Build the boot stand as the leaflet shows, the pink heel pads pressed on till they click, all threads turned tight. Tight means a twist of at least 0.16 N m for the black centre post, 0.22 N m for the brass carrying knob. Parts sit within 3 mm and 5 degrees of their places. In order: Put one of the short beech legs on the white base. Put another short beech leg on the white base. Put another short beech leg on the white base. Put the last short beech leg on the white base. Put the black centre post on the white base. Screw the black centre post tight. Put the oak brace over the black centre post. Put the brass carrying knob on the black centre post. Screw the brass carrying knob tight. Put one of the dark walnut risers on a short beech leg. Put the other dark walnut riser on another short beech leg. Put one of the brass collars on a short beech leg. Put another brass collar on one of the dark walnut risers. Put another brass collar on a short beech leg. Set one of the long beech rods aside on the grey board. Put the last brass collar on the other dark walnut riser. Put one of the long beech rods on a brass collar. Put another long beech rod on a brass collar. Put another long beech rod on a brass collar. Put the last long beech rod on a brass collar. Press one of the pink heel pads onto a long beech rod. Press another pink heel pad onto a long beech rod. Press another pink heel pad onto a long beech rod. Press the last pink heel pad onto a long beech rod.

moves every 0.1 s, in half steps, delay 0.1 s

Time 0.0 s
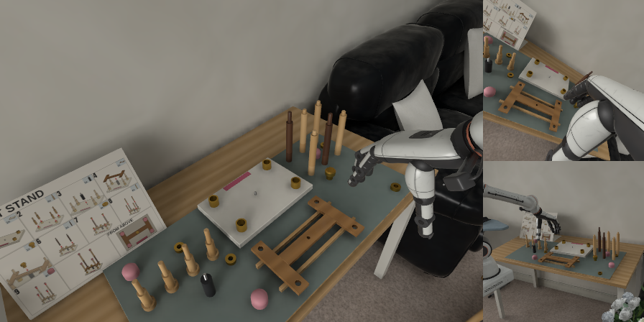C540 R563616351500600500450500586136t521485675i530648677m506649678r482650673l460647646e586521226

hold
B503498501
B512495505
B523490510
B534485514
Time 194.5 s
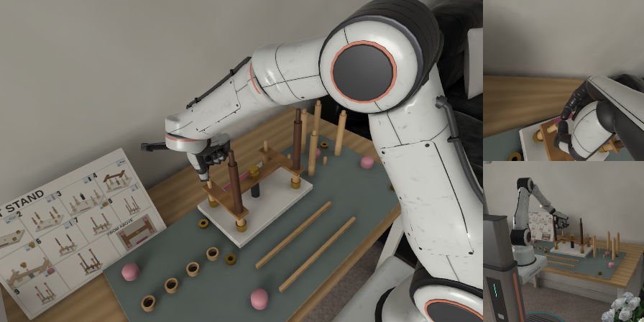C540 R460649417500600503508497600000t524552655i526579657m509562605r486557594l470555585e535532330

R491492479508476486500t499487502i498513500
R490512476509472482500
R490522476510470481500t500497500
R491524475510470481500t500499498
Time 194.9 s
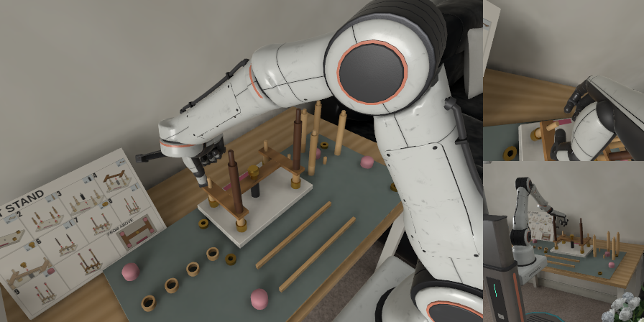C540 R458648413511599511488490599024t523535656i524599656m509562605r486557594l470555585e534532327

R491524475510470481500
R491524475509470480500
R491524475506472480500
R490524476505472478500
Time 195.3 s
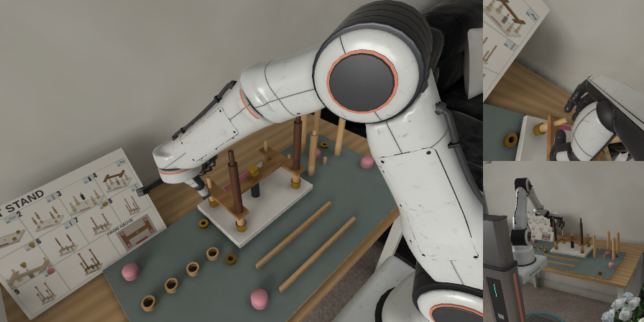C540 R457654408523595522464487592025t523534654i524599656m509562605r486557594l470555585e531533325

R490526476505472478500
R490530476503472477500
R493536476503472477500
R492550480503478481500
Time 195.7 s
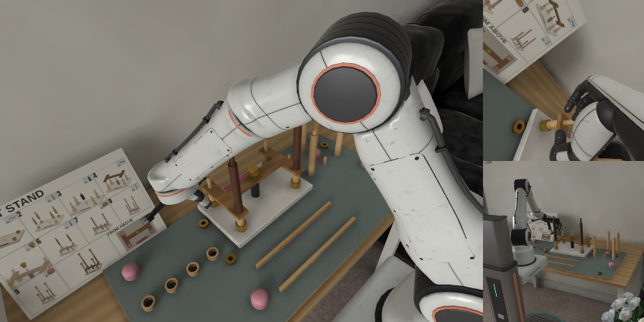C540 R455659404533589530445492583025t523534654i524599656m509562605r486557594l470555585e527535325

R496568486502486488500
R499578493500492496500
R502580496
R503566499
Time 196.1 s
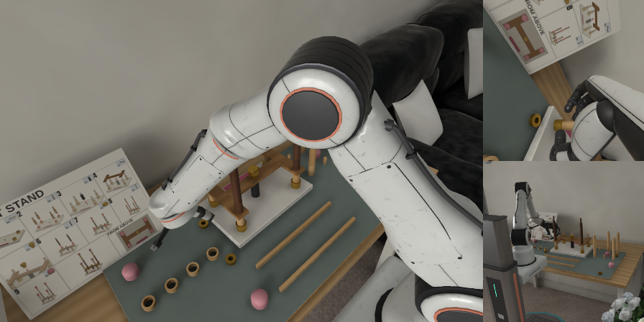C540 R454676401539585536435498576025t523534654i524599656m509562605r486557594l470555585e517543328

R502548501
R502526501
hold
R503498499
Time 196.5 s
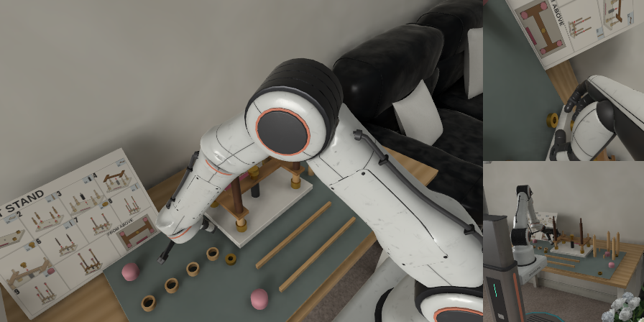C540 R453685401538585536435497576025t523534654i524599656m509562605r486557594l470555585e513547329

hold
hold
R502506501
R500520500
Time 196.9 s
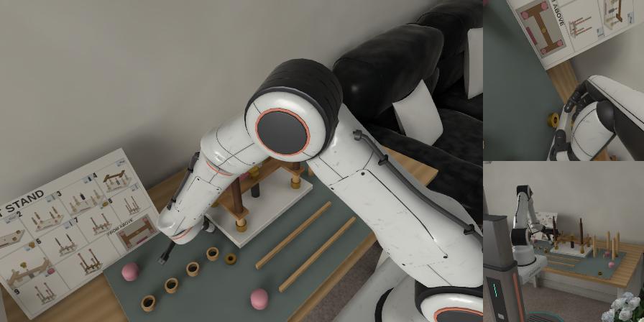C540 R453685401538585536435497576025t523534654i524599656m509562605r486557594l470555585e513548330

R501528498
R503526499
R503516499502500501500
hold
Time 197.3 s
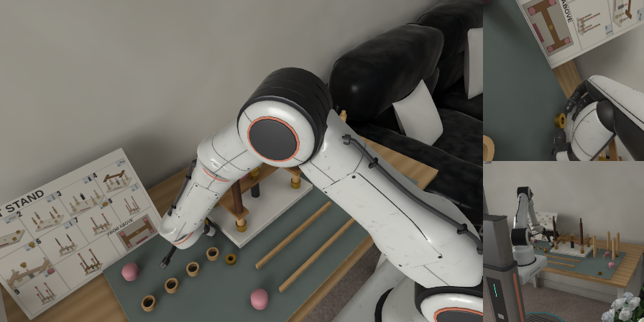C540 R453691401538585536435497576025t523534654i524599656m509562605r486557594l470555585e510551331

hold
Rt502502501
Rt502506501i501495500
hold
Ri501495500
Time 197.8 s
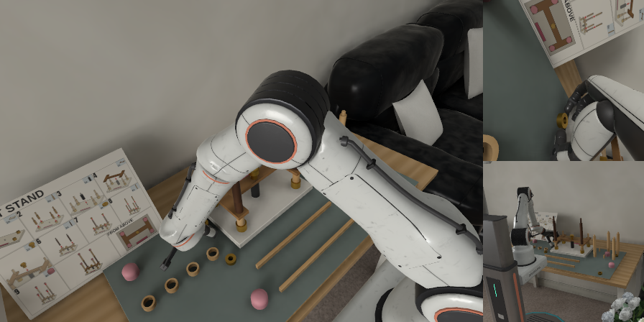C540 R453691400538585536435497576021t523537655i524595656m509562605r486557594l470555585e510551331

Ri500495500
Ri500495500
Rt502503500i500495500
Rt502504500i500501500
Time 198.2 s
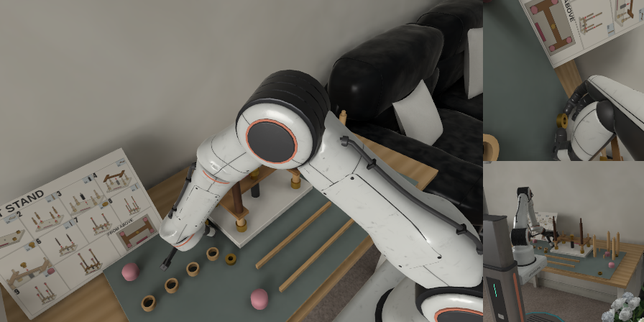C540 R453691400538585536435497576016t522538655i525590656m509562605r486557594l470555585e510551331

Rt502504500i500502500
Rt502504500
Rt502505500
hold
Rt502505500
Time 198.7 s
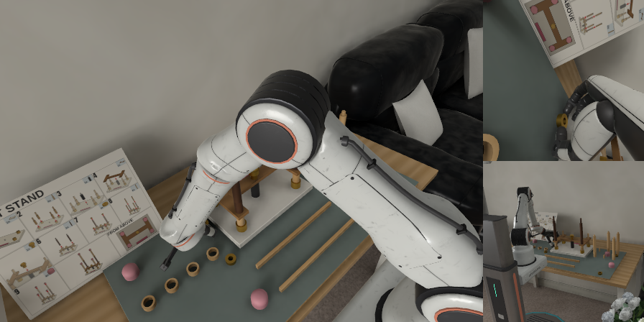C540 R453691400538585536435497576014t523542655i525592656m509562605r486557594l470555585e510551331

hold
Rt502500500i500499500
Rt501502499i500496499m500500498r500500498l500501498
Rt502504498i501494498m500499495r500500496l501500496
R502492501t502505498r500500496l501501496
R503476499t502506498i501495498m500500495r500500496l501501496
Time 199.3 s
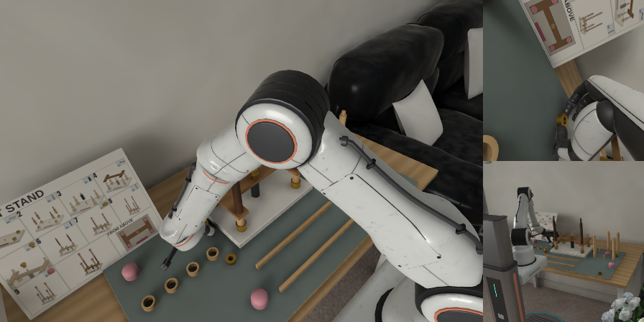C540 R453691401538585536435497576011t524543654i525590656m509561601r486557590l470556581e510551331

R503452499t500505499i500496499m500500495r500500496l501501496
R503432499t500502500i500498500r500500496
R502418501m500500496r500501496l500501497
R504406502t500503499i500497499m500501497
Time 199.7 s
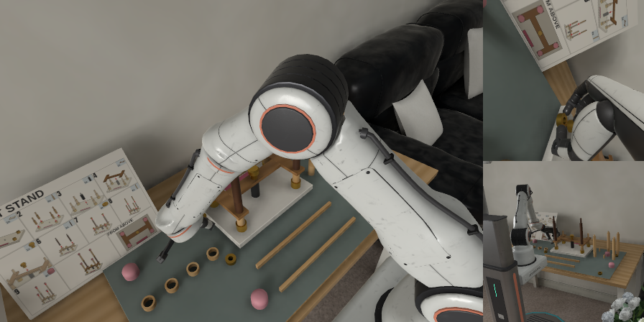C540 R453680401538585537435496576011t524543654i525590657m509561596r486557586l470557577e515546329

R508404511m500501497r499501497l500501498
R515406526498498499500t500504499i501496498m500501497r499501497l500501497
R523414542498496499500t500505498i501495497m500501497
R528420553500494500500m500501497r500502498l500501498
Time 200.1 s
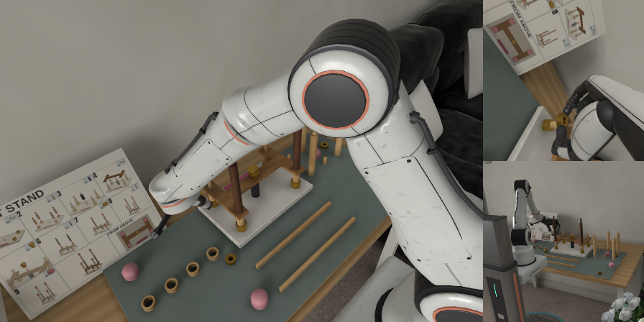C540 R456658406537585537433497574012t524543654i525590656m509562591r486558582l469559574e529534325

R529436556500494500500i501495498m500501498r500502498
R527450555500496500500t501506498i501495499
R521478538501498498500m500501499r499502498
R510506519
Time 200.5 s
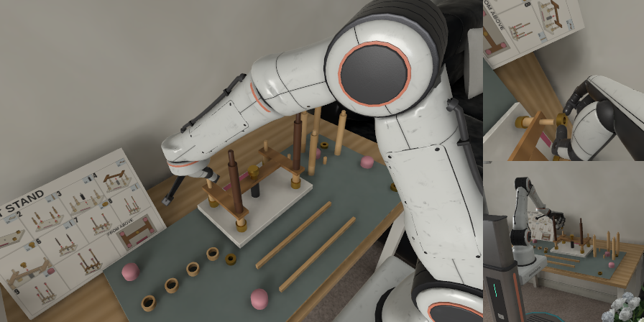C540 R461647417536585538431497572012t524543654i525589656m509563590r486560580l469559573e535531326

R504518505
R503510499502500501500
hold
hold
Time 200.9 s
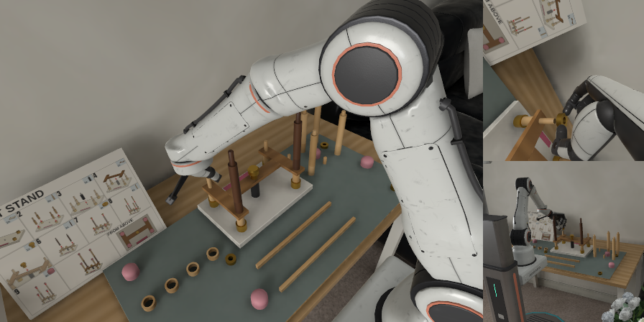C540 R461650418536585539431497572012t524543654i525589656m509564589r485561580l469559572e535532327

R502500501
R503508499501500498500
R504516497
R504516497501498498500
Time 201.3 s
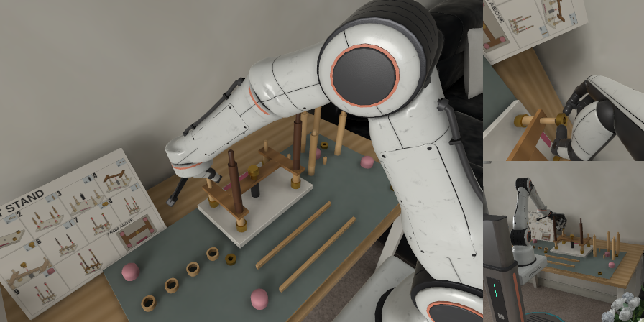C540 R461652418537584539431497572012t524543654i525589656m509564589r485561580l469559572e534532328

R503512499
R503514499500500500500
R502520501
R502528501
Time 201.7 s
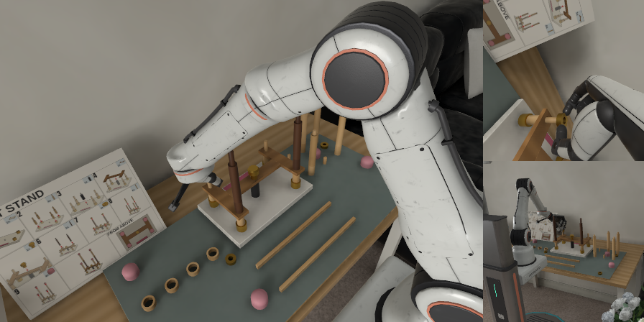C540 R461656418537584539430497572012t524543654i525589656m509564589r485561580l469559572e532534329

R503534499
R503532499
R503526499
R503514499
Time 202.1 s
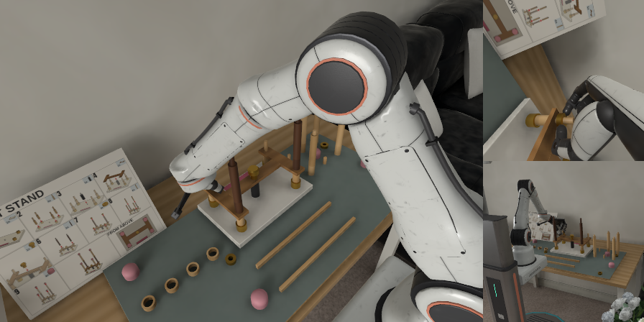C540 R462664418537584539430498572012t524543654i525589656m509564589r485561580l469559572e528537331

hold
hold
R503500499500502500500t500503499i501496499
R502500501500504500500t500501500i500499500
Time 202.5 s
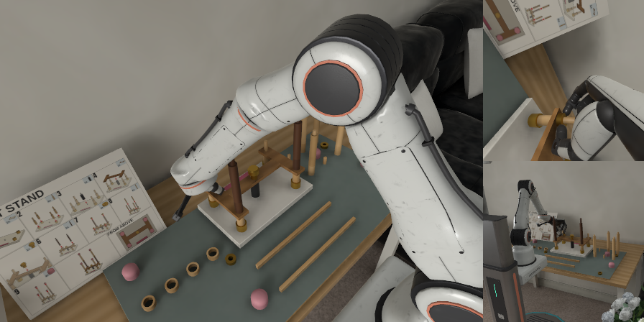C540 R462664418537584539431497572012t524543654i525589656m509564589r485561580l469559572e528537331

R502500501500504500500t500499500i500501500
R503500499500504500500t500499500
R503500499500504500500t500498500i499502500
R502496501500504500500t500498500i499503500
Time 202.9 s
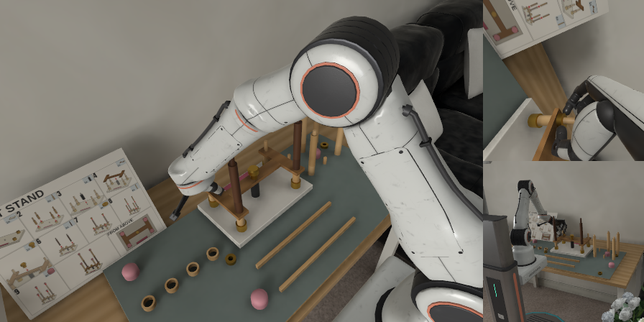C540 R461664418539584538433497574015t523541654i525591656m509564589r485561580l469559572e527537332

R503480499t500494501i499507500m500499503r500499502l500499502
R503460499t500492500i499508500m500499508r500500505l500500504
R503434499t500495500i499505500m500499508r500498505l500499505
R501420498i500502500m500500509r501496506l501497508
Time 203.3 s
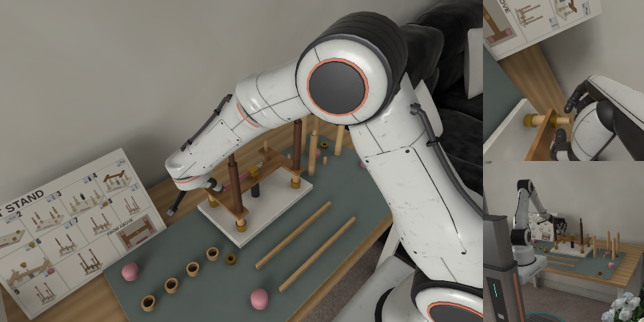C540 R462656418539584538433497575026t523534654i524599656m509563596r485560584l468559576e531534329

R493412487498502504500m500499508r501497506
R483422473496506507500m500499507r500498505l501499503
R466466448494510511500l501500502
R451514426492512514500r500500503l501500502
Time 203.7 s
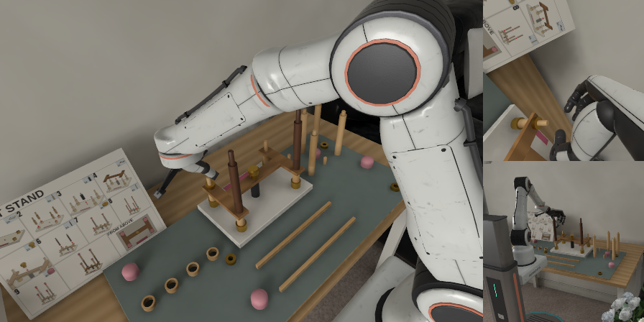C540 R457642411535587534437495577025t523534655i524599656m509562605r486556590l469556582e536530324

R448542418492512516500
R451544417490512519500r500501502
R468548415489514521500l500500501
R490552416488516523500r500500501
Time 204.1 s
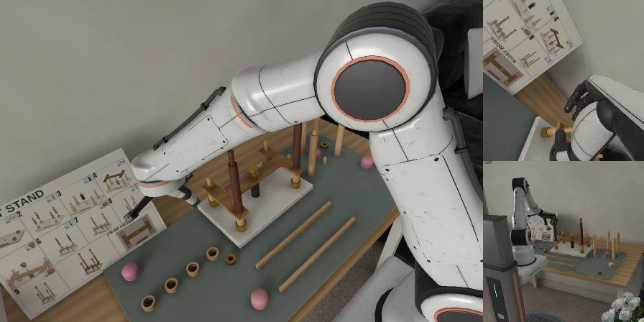C540 R446652393526593525446492584025t523534655i524599656m509562605r486557593l470556584e530532320

R523556422485516524500
R554554429485514524500
R578550442486514522500
R592548454485512519500
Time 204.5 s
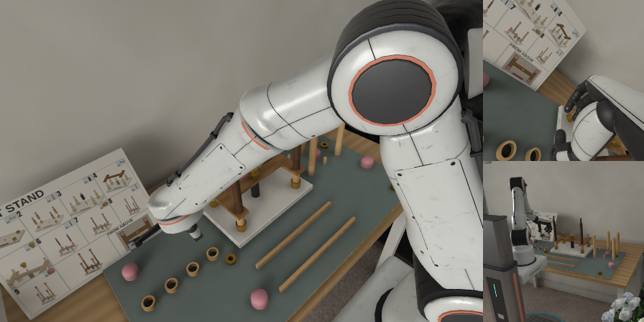C540 R455664376511598514457492590025t523534655i524599656m509562605r486557594l469556585e535529316

R596546460484510517500
R594550464485510515500
R573560473490510510500
R551568482494506508500
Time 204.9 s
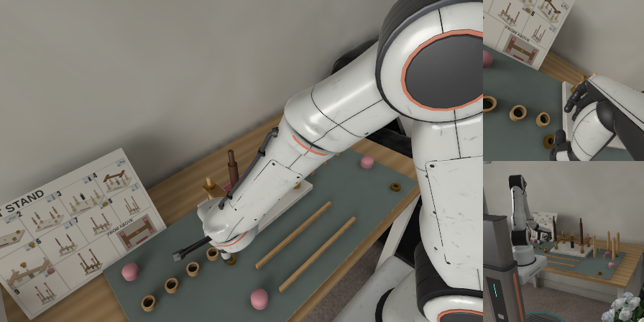C540 R473676368500600505464496593025t523534655i524599656m509562605r486557594l469556585e542526315

R525558491
R511542497497502501500
R503522499
hold
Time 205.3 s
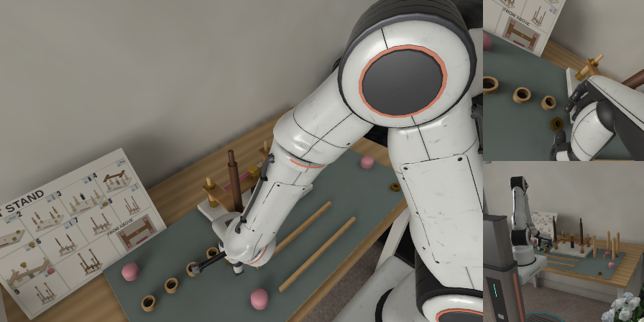C540 R476686367499600503466497594025t523534655i524599656m509562605r486557594l469556585e536529318

hold
hold
R502510501
R500524500
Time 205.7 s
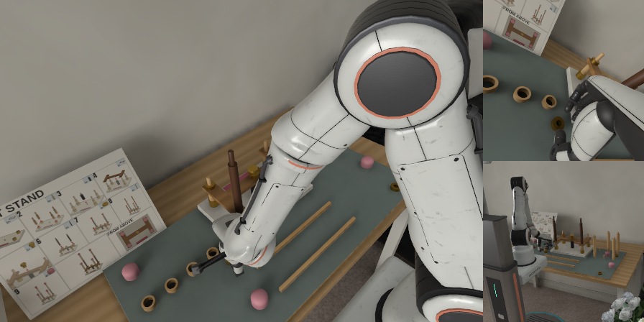C540 R476687367499600503466497594025t523534655i524599656m509562605r486557594l469556585e534530319

R500528500
R500522500
R502514501
hold
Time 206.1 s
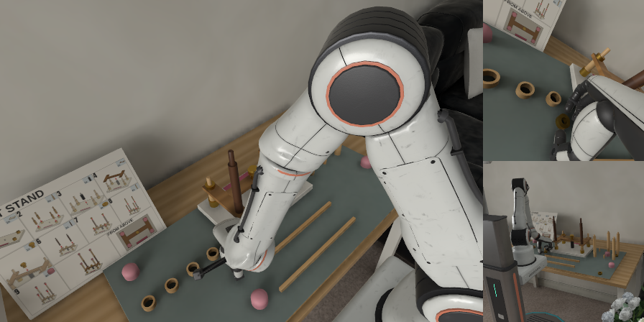C540 R475692367499600503466497594025t523534655i524599656m509562605r486557594l469556585e529533321

hold
R503498499
Rt501504500i500497500
Rt501506500i500495500
Ri500495500
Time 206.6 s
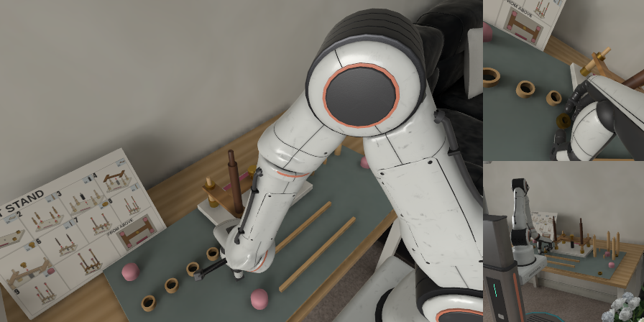C540 R476692367499600503466497594020t524537655i524596656m509562605r486557594l469556585e529533321

Ri500495500
Ri501495500
Rt500501500i501495500
Rt500502500i500499500
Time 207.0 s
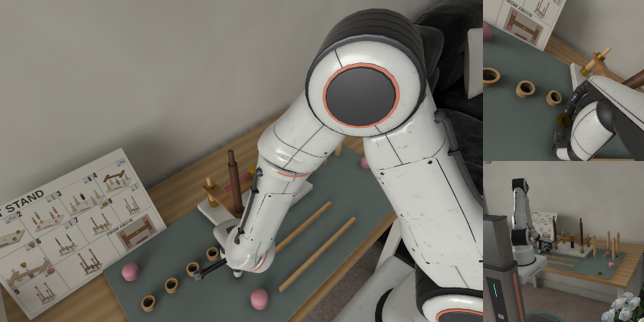C540 R476692367499600503466497594015t524540655i525591657m509562605r486557594l469556585e529533321

Rt500500499i500499499
Rt500502499i500497498m500500498r500501498l501500498
Rt500504498i501494497m500499495r500500496l501501496
R502496501i501495498r500500496
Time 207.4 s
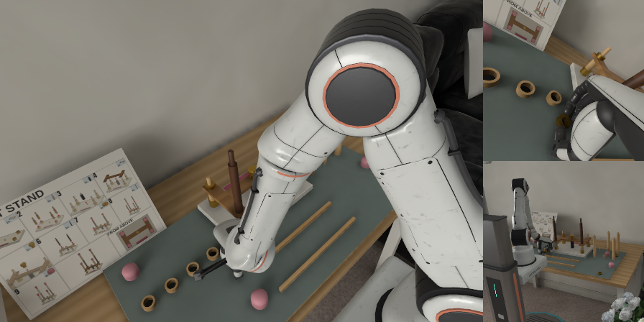C540 R476692367499600503466497594014t524540654i525590656m509562603r486557591l470556583e529533321

R502480501t501506499i501494499m500500495r500500496l501501496
R502462501t501506499m500500495r500500496l501501497
R503438499r500500496l501501497
R503418499t501506498i501494498m500500496r500501496l500500497
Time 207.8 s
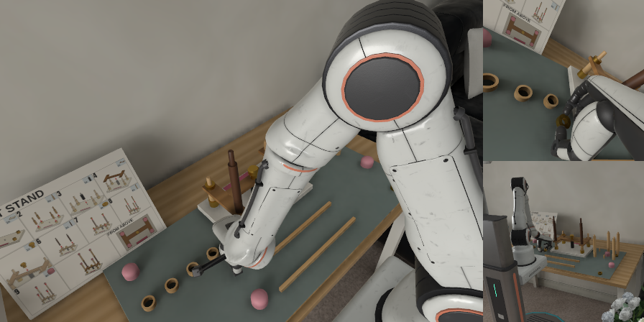C540 R476684367498600503466497594013t524541655i525589656m509561596r486557586l470557578e536529318

R503402499m500500496r499501496l500500497
R502394501m500500496r499501496l500501497
R502392501499500497500m500501496r499501497l500501497
R502392501
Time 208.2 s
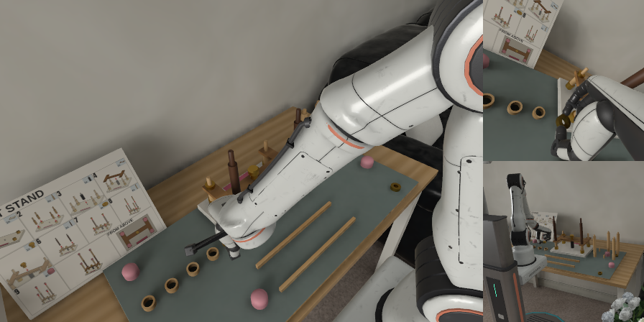C540 R476665367498600503466496594012t524541654i525589656m509561592r486558582l469558575e552523312

R503394499m500502498r500502498l500501498
R502390501
R500390500
R500392500r499502499
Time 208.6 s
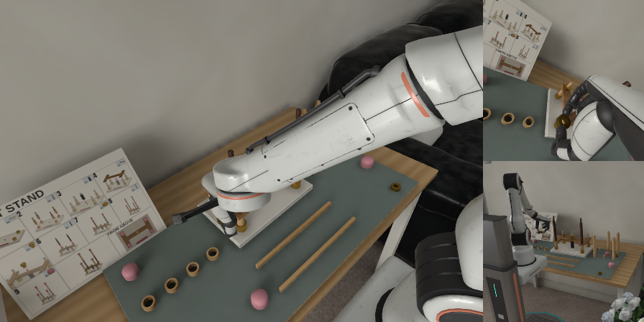C540 R476638367498600504466496594014t524541654i525589657m509563589r486560580l469559573e575520302

R503394499
R502390501
R500390500
R503392504
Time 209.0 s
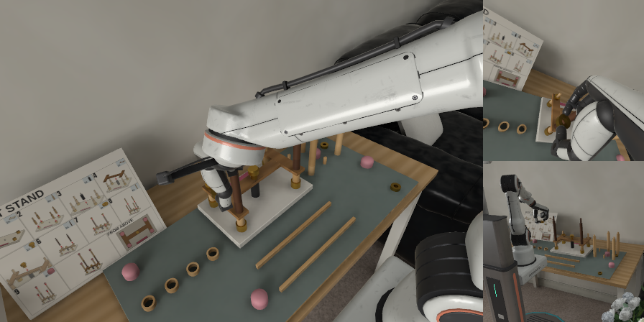C540 R476614366498600504466496594014t524541654i525589657m509563589r485561579l469560572e586521298

R508406523498498499500
R515418544498496499500
R523452571500492500500
R531484591500490500500
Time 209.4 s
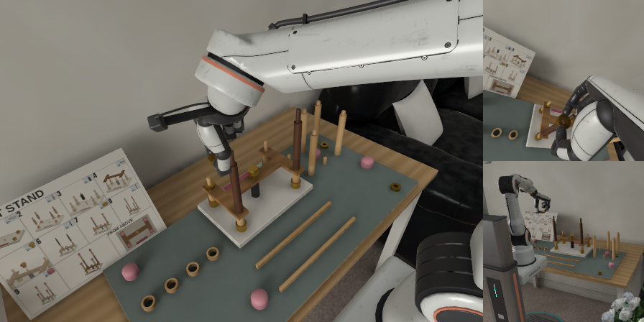C540 R479598375498600503462497593014t524541654i525589657m509563589r485561579l469560572e587522295

R531514587500492500500
R524526569502494501500
R515534540504496502500
R508534515
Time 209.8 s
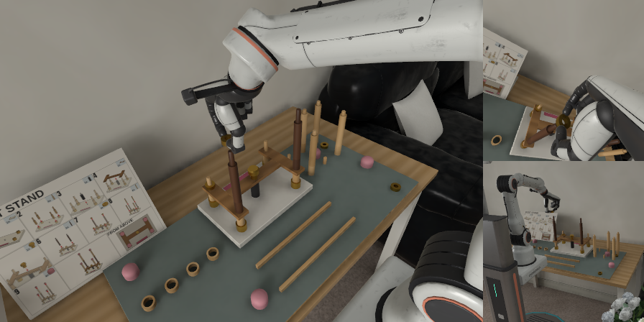C540 R484603390498600502457497590014t524541654i525589657m509563589r485561579l469560572e582521295

R503520504
hold
hold
hold
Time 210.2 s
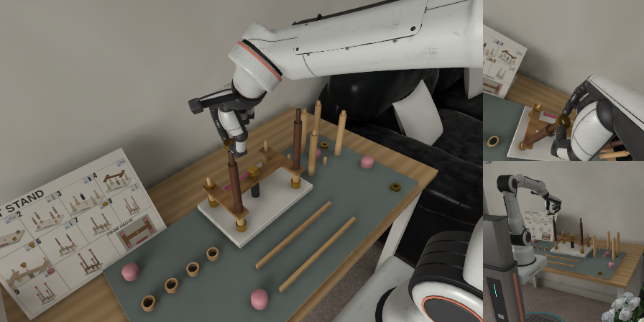C540 R484605391498600503457496590014t524541654i525589657m509563589r485561579l469560572e581521295

R500510500501500498500
R497520501500500496500
R499520502500500496500
R502514501
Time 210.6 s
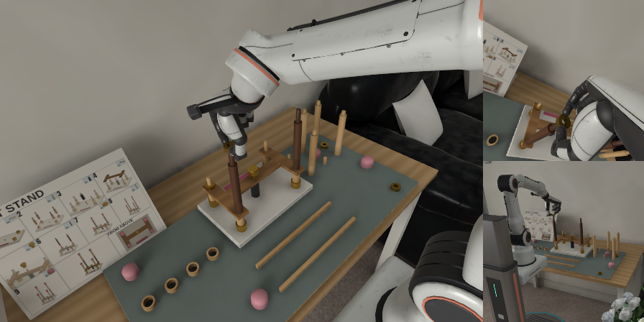C540 R483608391500600503457497590014t524541654i525589657m509563589r485561579l469560572e580521296

R503516499
R501520498
R500530500
R502536501
